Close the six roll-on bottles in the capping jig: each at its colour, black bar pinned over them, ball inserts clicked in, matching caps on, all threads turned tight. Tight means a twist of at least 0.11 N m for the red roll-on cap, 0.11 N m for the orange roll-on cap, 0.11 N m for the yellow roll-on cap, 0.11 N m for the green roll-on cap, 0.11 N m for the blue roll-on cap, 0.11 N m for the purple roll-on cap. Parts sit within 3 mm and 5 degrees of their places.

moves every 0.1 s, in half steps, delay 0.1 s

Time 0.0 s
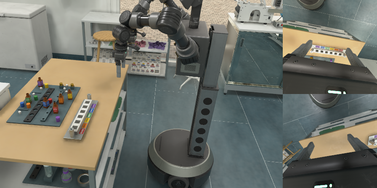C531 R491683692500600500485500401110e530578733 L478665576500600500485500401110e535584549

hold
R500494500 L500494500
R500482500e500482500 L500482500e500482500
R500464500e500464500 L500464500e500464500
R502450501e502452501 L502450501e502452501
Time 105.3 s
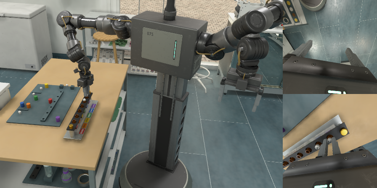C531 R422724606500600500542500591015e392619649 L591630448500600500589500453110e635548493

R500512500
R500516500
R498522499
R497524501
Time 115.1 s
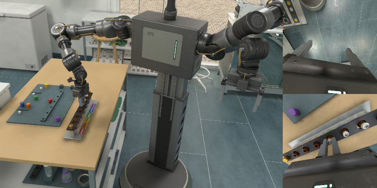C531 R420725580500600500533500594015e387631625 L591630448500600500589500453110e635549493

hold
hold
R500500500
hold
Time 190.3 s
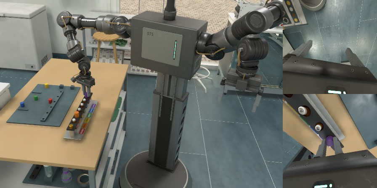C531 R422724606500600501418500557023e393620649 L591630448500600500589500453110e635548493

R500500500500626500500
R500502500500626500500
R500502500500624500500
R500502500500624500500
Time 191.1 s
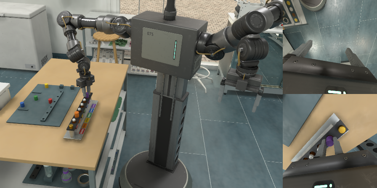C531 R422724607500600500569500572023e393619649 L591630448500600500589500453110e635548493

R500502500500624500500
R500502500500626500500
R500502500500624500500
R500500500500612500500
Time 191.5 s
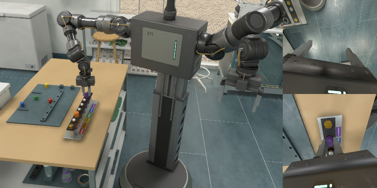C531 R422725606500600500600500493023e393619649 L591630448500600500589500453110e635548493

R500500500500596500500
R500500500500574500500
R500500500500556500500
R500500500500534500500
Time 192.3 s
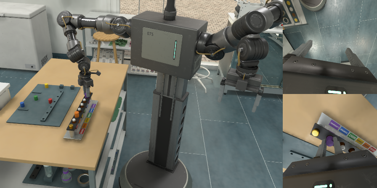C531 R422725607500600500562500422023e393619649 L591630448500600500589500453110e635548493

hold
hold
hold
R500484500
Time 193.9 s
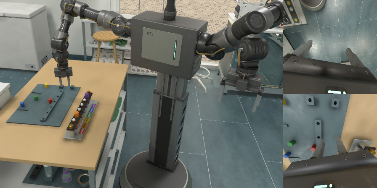C531 R379725635501600500594500533037e398599658 L591630448500600500589500453110e635548493

R392520570502396501500
R391520571499402502500
R393522571499408502500
R398522567501420503500
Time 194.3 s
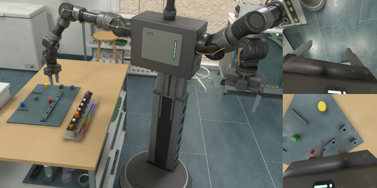C531 R357729649501600499550500586037e395606655 L591630448500600500589500453110e635548493

R411524558502434501500
R434526542502454501500
R458528526500472500500
R479520511501486503500
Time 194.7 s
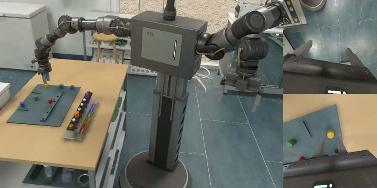C531 R341734660501600500511500599037e394624650 L590630448500600500589500453110e635548493

hold
R502500501502500501500
R502500501
hold
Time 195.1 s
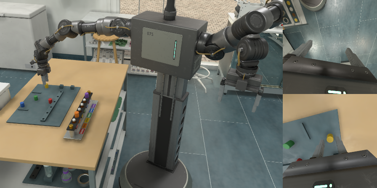C531 R339735661500600500507500600037e394630647 L591630448500600500589500453110e635548493

hold
R501514498
R501526498
R501530498
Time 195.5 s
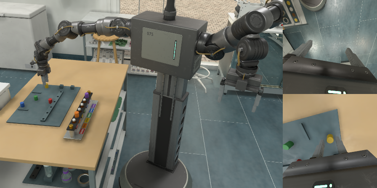C531 R339737661500600500507500600037e394632647 L591630448500600500589500453110e635548493

R498524499
hold
hold
hold
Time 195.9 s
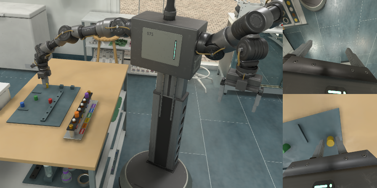C531 R339742661500600500507500600037e394638644 L590630448500600500589500453110e635548493

R502500501500500500477
hold
hold
hold
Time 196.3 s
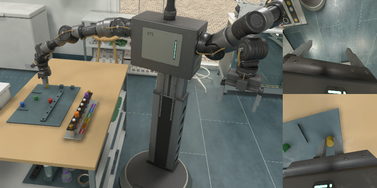C531 R339741661500600500507500600023e394638644 L591630448500600500589500453110e635548493

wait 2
R500490500
R502480497500496500500
R514462485500482500500
R531450465500462500500
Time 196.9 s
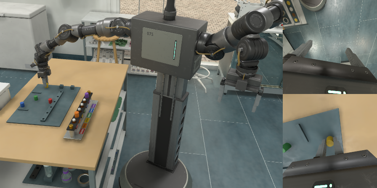C531 R339740661500600500507500600023e394635645 L590630448500600500589500453110e635548493

R555450437500440500500
R574462414498422499500
R585472400498406499500
R586478398499398497500e506452513
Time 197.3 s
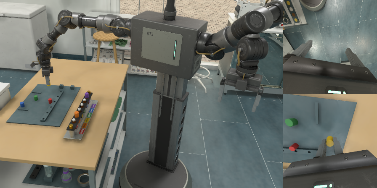C531 R349731650499600501468499595023e394615652 L591630448500600500589500453110e634548493

R585482400499392497500e507468511
R583484403499390497500
R582484409499388497500
R577482409499388497500
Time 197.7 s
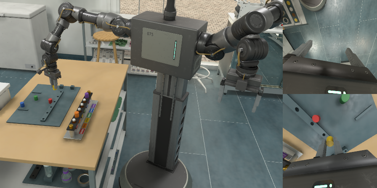C531 R366727629499600500412499548023e395607654 L591630448500600500588500453110e634549493

R578482407500388500500
R577484409500390500500
R578484407501388498500
R578484407501388498500
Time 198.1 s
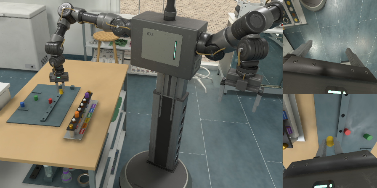C531 R382723611499600500404499471023e394609652 L591630448500600500589500453110e634548493

R581482406501390498500
R583482403500392500500
R585482400500394500500e484590427
R582482400500402500500e483582405
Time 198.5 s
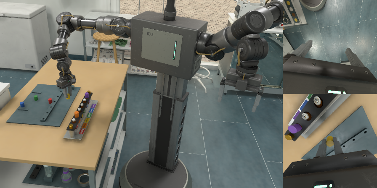C531 R398719591500600500453500412023e391623645 L591630448500600500589500453110e634548493

R573486411501422498500e482552395
R564492427501438498500e484524396
R549498443500454500500e488502408
R534506460500470500500e493502435
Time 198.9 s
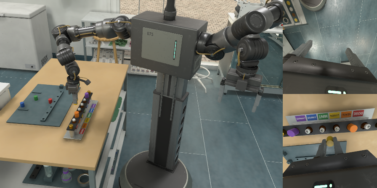C531 R413716573500600500510500401023e388634625 L591630448500600500589500453110e634548493

R521508478500484500500e497500458
R510506492e499500483
Re499500497
hold
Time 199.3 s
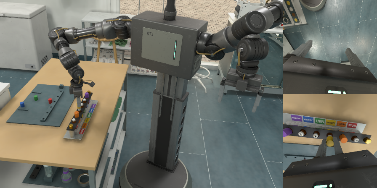C531 R418717567500600500525500403023e387634615 L591630448500600500589500453110e635548493

hold
hold
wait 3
R500502500
R502506501
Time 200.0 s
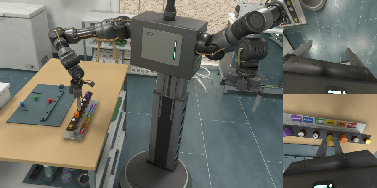C531 R418717567500600500525500403023e387634616 L591630448500600500589500453110e634548493

R502516501e499498497
R501524503e500498496
R500524500e500500496
R500522500e499500497
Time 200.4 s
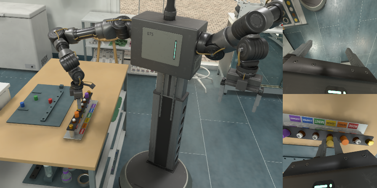C531 R418721568500600500525500403023e387634615 L591630448500600500589500453110e634548493

R500512500e501502498
hold
hold
hold
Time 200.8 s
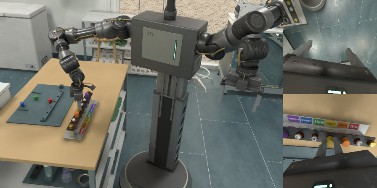C531 R419723568500600500525500403023e387635615 L591630448500600500589500453110e635548493

R500504500501548498500e497490493
R499504497500598500500
R499504497500624500500
R498504499500628500500
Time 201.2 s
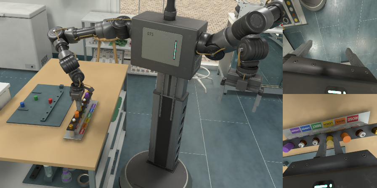C531 R419723567500600500483500402023e386633614 L591630448500600500588500453110e634548493

R498504499500630500500
R498504499500628500500e499500502
R498504499500626500500
R498504499500628500500
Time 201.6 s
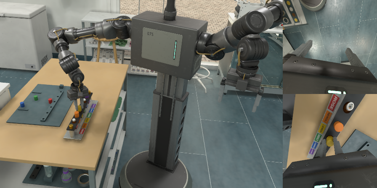C531 R418723567500600500412500452023e387634614 L591630448500600500589500453110e634548493

R498504499500628500500
R497504501500628500500
R497504501498628499500e500492500
R497504501500630500500e496484495
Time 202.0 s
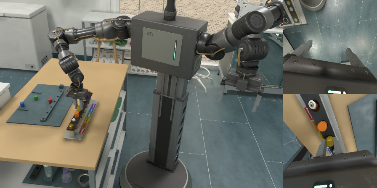C531 R418723567500600500407500538023e387634614 L591630448500600500589500453110e635548493

R499504502500630500500
R499504502500628500500
R499504502500626500500
R499504502500628500500
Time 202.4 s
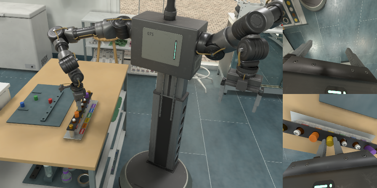C531 R418723567500600500472500596023e386633614 L591630448500600500589500453110e635548493

R499504502500628500500e501500498
R499504502500628500500
R500504500500628500500
R502504501500630500500
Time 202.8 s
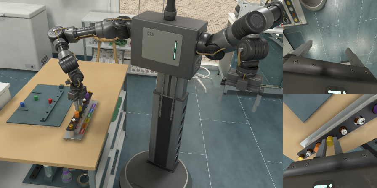C531 R418723568500600500557500582023e386633615 L591630448500600500589500453110e634548493

R502504501500628500500
R502504501500628500500
R502504501500628500500e500498496
R500504500500628500500
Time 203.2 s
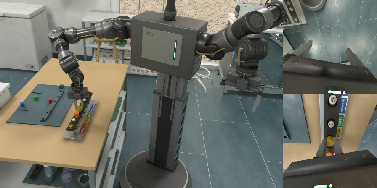C531 R418723568500600500600500508023e387634615 L591630448500600500589500453110e634548493

R501504498500628500500
R501504498500620500500
R500504500500580500500
R500504500500534500500
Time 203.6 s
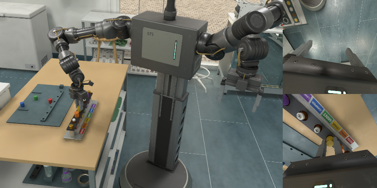C531 R418723568500600500572500431023e387634614 L591630448500600500589500453110e634548493

hold
hold
R500500500
hold
hold
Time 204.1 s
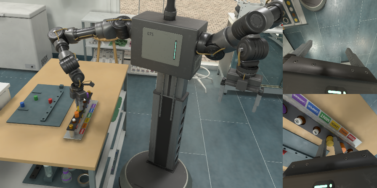C531 R418723568500600500567500426023e387634615 L591630448500600500589500453110e634548493

hold
R500500500500500500510
R500500500500500500508
hold
hold
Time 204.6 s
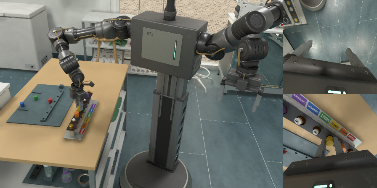C531 R418723568500600500567500426033e387634614 L591630448500600500589500453110e634548493

R500500500500496500500
R500502500500460500500
R500504500500414500500
R500502500500384500500
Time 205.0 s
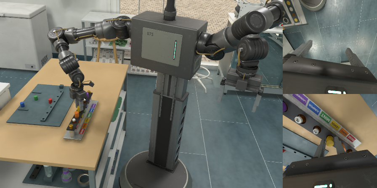C531 R418724568500600500574500433031e387634614 L591630448500600500589500453110e634548493

R500500500500374500500
R500500500500372500500
R500500500500372500500e498492496
R498500499500374500500
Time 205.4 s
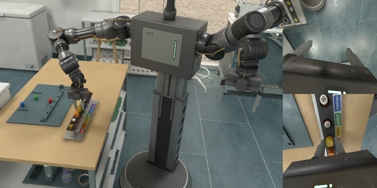C531 R418724568500600500599500512031e387635615 L591630448500600500589500453110e634548493

R498500499500374500500
R500500500500374500500
R500500500500374500500
R500500500500372500500
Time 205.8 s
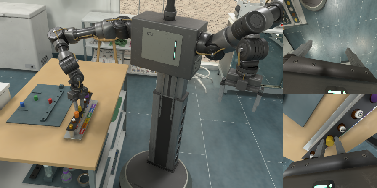C531 R418724568500600500553500585031e387634614 L591630448500600500589500453110e634548493

R500500500500372500500
R500500500500372500500e498494499
R500500500500374500500
R500500500500374500500
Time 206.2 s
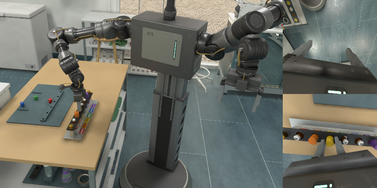C531 R418724568500600500467500594031e387634614 L591630448500600500589500453110e634548493

R501500498498376499483
R500498500498412499500
R500498500500460500500
R500500500
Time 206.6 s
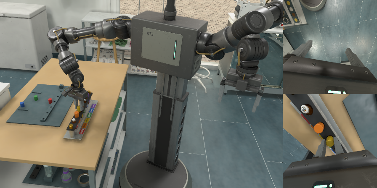C531 R418724568500600500409500542024e386633614 L591630448500600500589500453110e635548493

R500500500500502500500
R500500500500540500500
R500500500500586500500
R500500500500614500500e499496497
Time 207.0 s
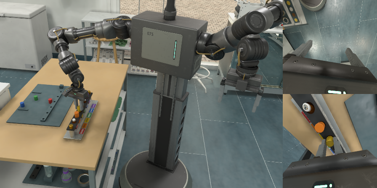C531 R418724568500600500411500547023e387633614 L591630448500600500589500453110e635548493

R500500500500622500500
R500500500500622500500
R500500500500622500500
R500500500500624500500
